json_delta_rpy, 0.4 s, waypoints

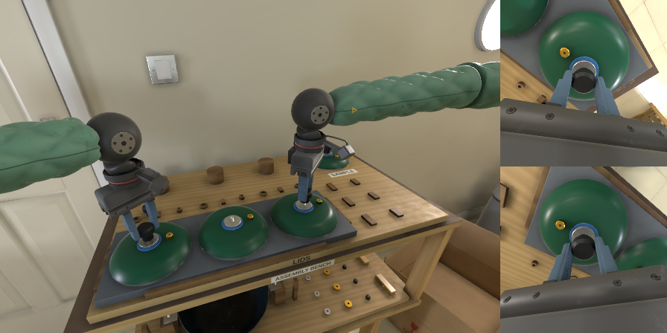R 610 -70 117, 0 0 -100, -70 71 1, 34. L 612 314 112, 0 0 -100, -57 82 0, 34. Base. Camera 182 187 455, 85 -23 -47, -28 -96 -4

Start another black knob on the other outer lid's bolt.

{"right": {"position": {"x": 0.4, "y": -0.5, "z": -7.1}, "grip": 0.22}, "left": {"position": {"x": 0.1, "y": -0.3, "z": -1.3}, "rotation": {"roll": -0.1, "pitch": 0.0, "yaw": -0.1}, "grip": 0.22}}
